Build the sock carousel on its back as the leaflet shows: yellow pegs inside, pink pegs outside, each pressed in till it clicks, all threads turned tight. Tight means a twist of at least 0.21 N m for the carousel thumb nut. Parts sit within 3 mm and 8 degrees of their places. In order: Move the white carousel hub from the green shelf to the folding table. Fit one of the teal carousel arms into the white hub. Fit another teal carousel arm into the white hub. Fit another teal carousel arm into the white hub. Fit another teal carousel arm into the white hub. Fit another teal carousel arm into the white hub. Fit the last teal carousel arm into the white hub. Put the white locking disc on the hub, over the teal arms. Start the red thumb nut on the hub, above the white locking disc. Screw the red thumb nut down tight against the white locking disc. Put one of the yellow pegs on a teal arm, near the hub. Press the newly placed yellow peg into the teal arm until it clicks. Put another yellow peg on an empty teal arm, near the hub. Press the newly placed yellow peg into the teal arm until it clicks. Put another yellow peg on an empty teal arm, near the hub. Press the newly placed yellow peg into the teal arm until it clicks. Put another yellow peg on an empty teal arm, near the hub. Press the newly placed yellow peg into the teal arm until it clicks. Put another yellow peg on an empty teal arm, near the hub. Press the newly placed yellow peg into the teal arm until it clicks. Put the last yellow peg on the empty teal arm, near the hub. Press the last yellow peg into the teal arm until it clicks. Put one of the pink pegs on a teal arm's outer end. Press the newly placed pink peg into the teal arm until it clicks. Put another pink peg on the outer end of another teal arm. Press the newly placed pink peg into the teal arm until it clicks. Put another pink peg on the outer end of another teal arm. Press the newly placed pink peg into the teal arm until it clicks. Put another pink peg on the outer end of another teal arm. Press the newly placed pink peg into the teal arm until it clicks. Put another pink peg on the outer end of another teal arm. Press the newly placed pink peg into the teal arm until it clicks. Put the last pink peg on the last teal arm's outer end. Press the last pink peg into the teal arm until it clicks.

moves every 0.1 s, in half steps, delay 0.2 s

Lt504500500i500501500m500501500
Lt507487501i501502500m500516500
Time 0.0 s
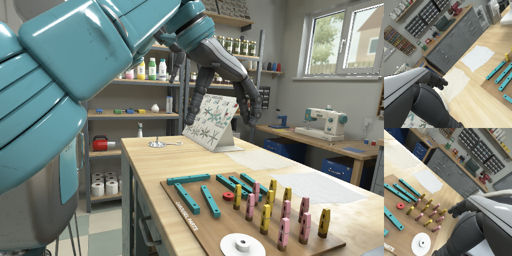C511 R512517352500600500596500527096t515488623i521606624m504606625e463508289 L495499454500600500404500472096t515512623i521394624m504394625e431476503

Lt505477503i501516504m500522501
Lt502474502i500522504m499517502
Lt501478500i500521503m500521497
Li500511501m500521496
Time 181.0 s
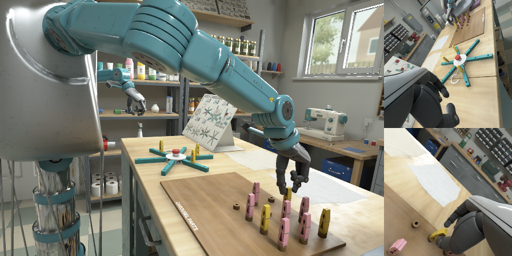C511 R563563383497600498592503540010t515529624i515564625m506544574e485485342 L434543523500600500407500538007t517469607i518438608m506456574e345498557

Rt500503500i501495500
Rt500503500i501495500
Rt500503500i500495500
R500498500i500496499
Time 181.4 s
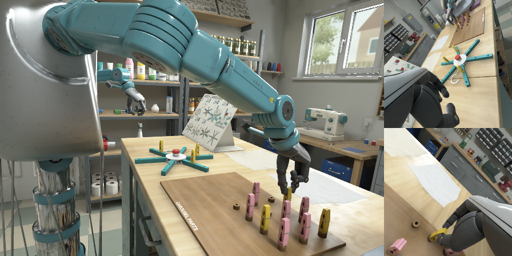C511 R563563383497600498592503540003t515533624i516559626m506544574e485485342 L434543523500600500407500538007t517469607i518438608m506456574e345498557

R500492500500502500500t501508497i502491496m500500498
R500478500t502515495i503485494m500500497
R500448500t502517494i503485494m500500497
R498422502i502485494m500500497
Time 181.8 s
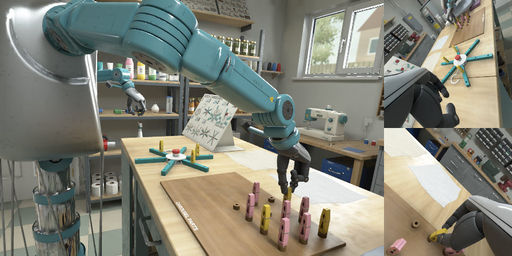C511 R563562383497600498592503539001t515534624i517556625m506544573e485483341 L434543523500600500407500538007t517469607i518438608m506456574e345498557

R488416520500502500500m500500497
R474426544500506500500m500500497
R457454572500512500500m500500497
R443482594500516500500
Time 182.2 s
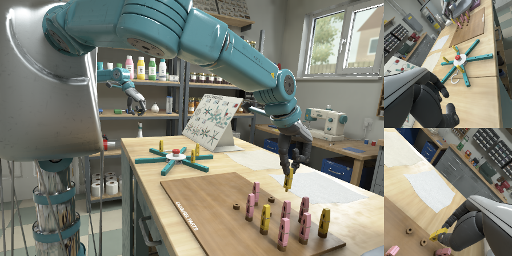C511 R561546386497600498593503538000t515535624i516556625m506544569e483477338 L434543523500600500407500538007t517469607i518438608m506456574e345498557

R435496606502516498500m500500497
R435500608502518498500e526520530
R435500606500518500500e534530544
R437498608500518498500m500500497
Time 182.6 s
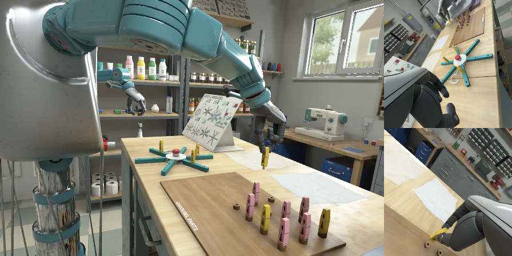C511 R549542406498600499596502527000t515535624i516556625m506544566e486480342 L434543523500600500407500538007t517469607i518438608m506456574e345498557

R435504606500518500500
R435500606502516500500
R435500606500516498500
R435502606500518498500e533546610
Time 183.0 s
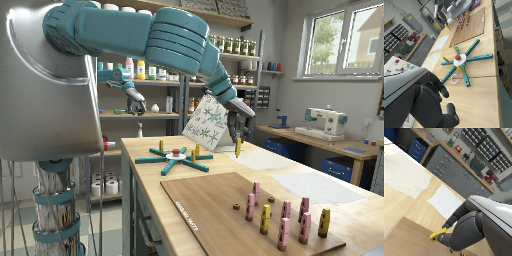C511 R535542429499600500599501514001t515535624i516556625m507544563e494490356 L434543523500600500407500538007t517469607i518438608m506456574e345498557

R435502606500518500500e525540620
R435500606500516498500e515538628
R435500606498516498500e503534634
R435500606498518498500e491528636
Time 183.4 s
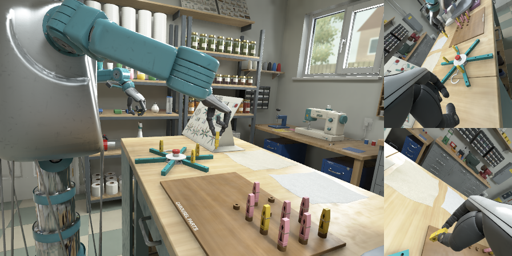C511 R521542452501600500600499501000t515535624i516556625m507544563e499499382 L434543523500600500407500538007t517469607i518438608m506456574e345498557

R435500606500518498500e479520634
R433502607500516498500e477496632
R435500606500516498500e475466630
R437502602500516498500e467456624
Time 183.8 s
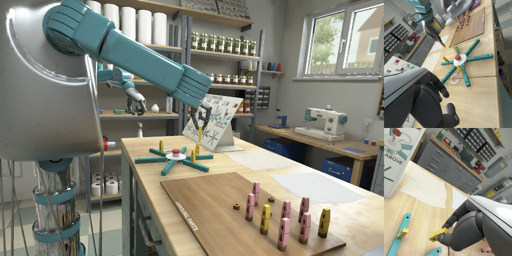C511 R506543475502600499599498488000t515535624i516556625m507544563e496503411 L434543523500600500407500538007t517469607i518438608m506456574e345498557

R445514590500514500500e461460606
R455530572500510500500e461468582
R474542542502506500500e472478550
R490552516502502500500e484498520
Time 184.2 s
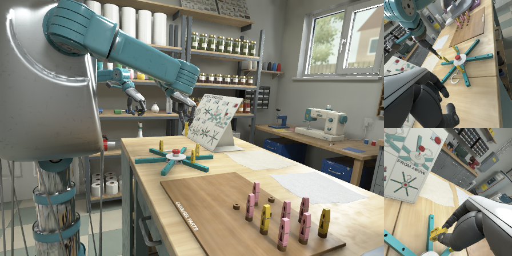C511 R494545496503600498597496476000t515535624i516556625m507544563e487494435 L434543523500600500407500538007t517469607i518438608m506456574e345498557

R498556502e490516504
R500554498
R500534500
hold
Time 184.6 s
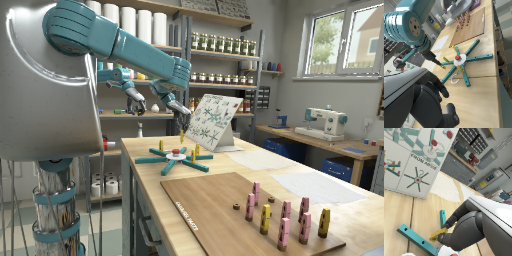C511 R491556499504600499597496475000t515535624i516556625m507544563e484496438 L434543523500600500407500538007t517469607i518438608m506456574e345498557

hold
hold
R502508500
R502514502500502502500
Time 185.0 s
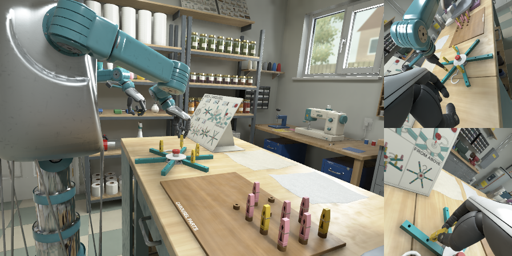C511 R491559499503600499597496475000t515535624i516556625m507544563e484497437 L434543523500600500407500538007t517469607i518438608m506456574e345498557

R500514502
R500512500
R500512500
R500512500
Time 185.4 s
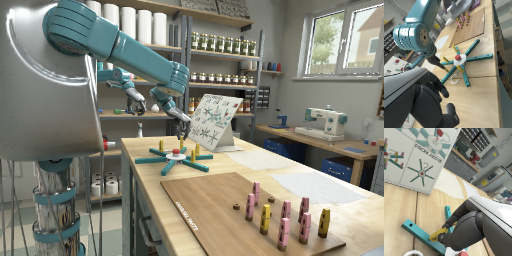C511 R491562500502600499597497474000t515535624i516556625m507544563e483499438 L434543523500600500407500538007t517469607i518438608m506456574e345498557

R500516500
R500518498
hold
R500512498
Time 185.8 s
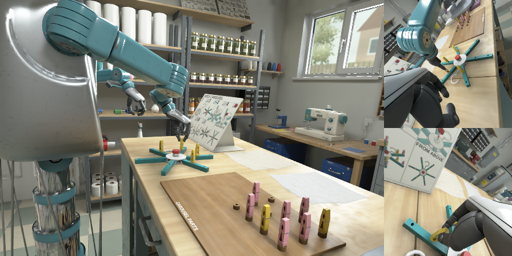C511 R491563500503600499597497474000t515535624i516556625m507544563e482500438 L434543523500600500407500538007t517469607i518438608m506456574e345498557

hold
hold
R500506496t502512496i502489496m500501500
R500502496498498502500t501504499i501496499m500501500
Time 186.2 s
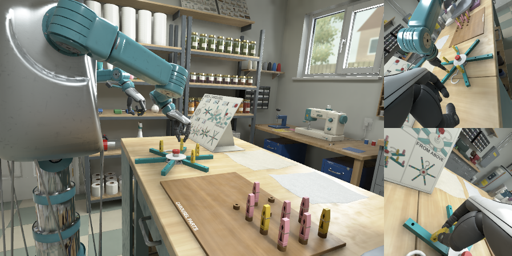C511 R492563500503600499597497474000t515535624i516556625m507544563e482500438 L434543523500600500407500538007t517469607i518438608m506456574e345498557

Rt500499500i500501500m500499500
Rt500499500m500499500
Rt500498500i500502500
R500500500500502500500t500498500i499502500
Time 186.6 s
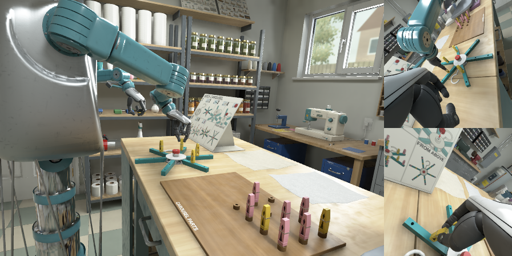C511 R492563500502600499597498475003t515533624i516558625m507544563e483500438 L434543523500600500407500538007t517469607i518438608m506456574e345498557

R498484500502502506500t500494500i499507500m500500502
R496470502504500510500i499507500m500498504
R494468504504500508500t500497500m500499506
R486476504
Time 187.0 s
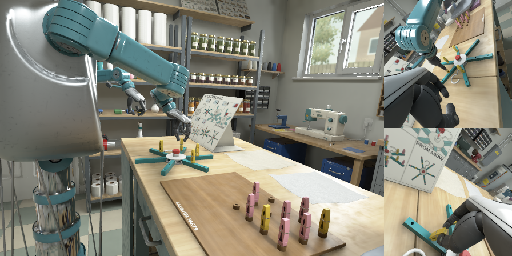C511 R491560500498600500597502474010t515528624i515563625m507543565e484498437 L434543523500600500407500538007t517469607i518438608m506456574e345498557

R482488504i500501500
R482500506m499502504
R488508504e494498508
R494512502m500501504
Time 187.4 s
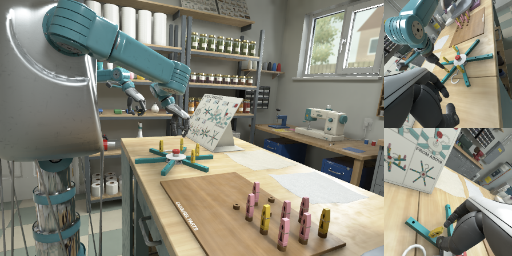C511 R488557501497600501597503474012t515528624i515566625m507543569e484498437 L434543523500600500407500538007t517469607i518438608m506456574e345498557

R500514500
R500516498
R500522498m500500501
R500524498i499504501
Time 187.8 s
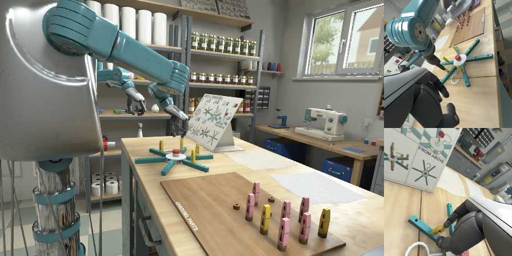C511 R487559501498600501597503474011t515528624i516563625m507544573e483497438 L434543523500600500407500538007t517469607i518438608m506456574e345498557

R500522498
R498516498i498507502
hold
Ri498508502
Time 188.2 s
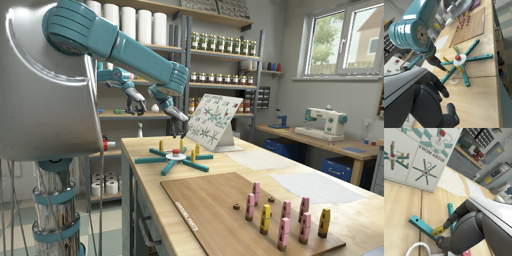C511 R487560501498600501597502474011t515528624i516562624m506544574e483498438 L434543523500600500407500538007t517469607i518438608m506456574e345498557

Ri499508502
R498514496
R498504496i499508502
R502492490
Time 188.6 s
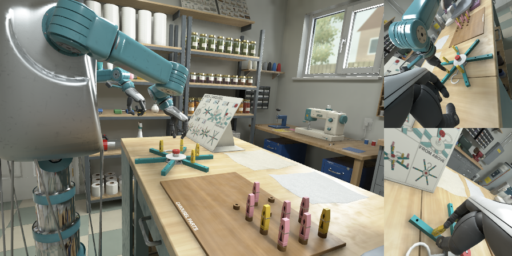C511 R487560501498600501597502474012t515528624i515565625m506544574e483498438 L434543523500600500407500538007t517469607i518438608m506456574e345498557

R514476464498496502500
R527466432500490502500i500501500
R537476406500488502500i500496499e565482406
R541492392500486500500e559484392
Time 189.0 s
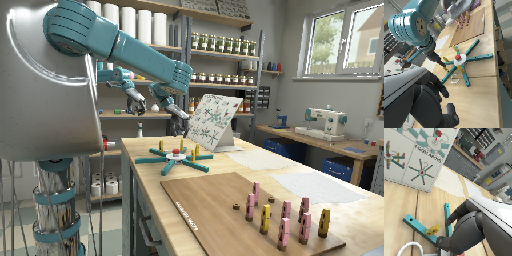C511 R490555494497600501597503478015t515528624i514571627m506544574e489497431 L434543523500600500407500538007t517469607i518438608m506456574e345498557

R541502388498486500500i500496499e549488384
R541504388498486502500e539486378
R543504388498486502500e529480372
R543502390500486500500e515478372
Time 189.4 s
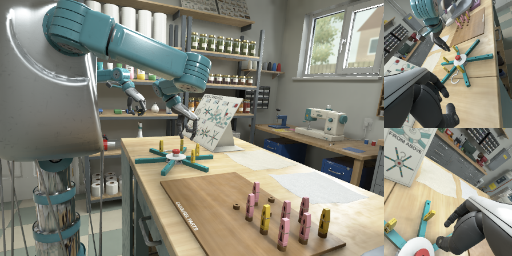C511 R499555470497600501599503488013t515528624i515567626m506544574e500493406 L434543523500600500407500538007t517469607i518438608m506456574e345498557

R541502390500486500500e503476370
R541502388498486500500e491474368
R543502388498486500500e479470368
R543502390500486500500
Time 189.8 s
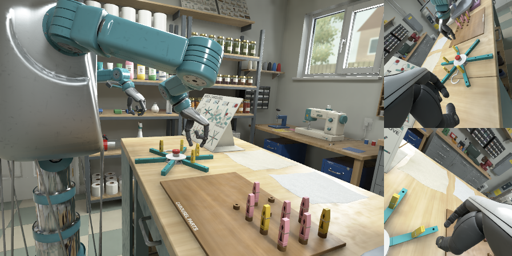C511 R508555446497600500600503499013t515528624i515567626m506544574e502488377 L434543523500600500407500538007t517469607i518438608m506456574e345498557

R541502390500486500500
R541502390500486500500
R543502388500484500500
R541504388500484500500
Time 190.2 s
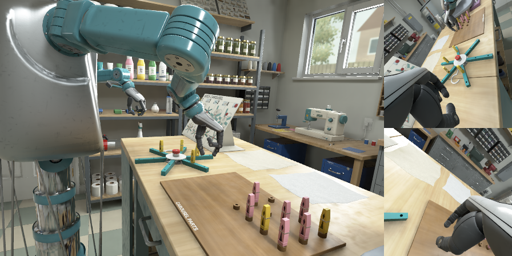C511 R516555425497600500600503509013t515528624i515567626m506544574e495483357 L434543523500600500407500538007t517469607i518438608m506456574e345498557

R541502388500486500500
R543502388500486500500
R543502390500486500500
R543502390500486500500
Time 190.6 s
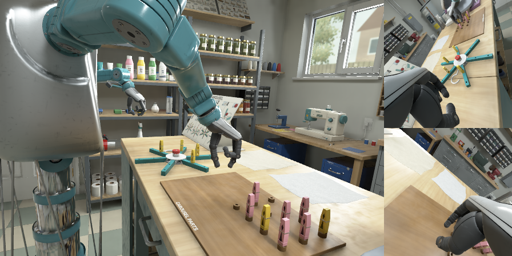C511 R527556398497600499598503521013t515528624i515567626m506544574e477475333 L434543523500600500407500538007t517469607i518438608m506456574e345498557

R543502390500486500500e456486470
R541502390500486500500
R539502396500486500500
R537502402500486500500
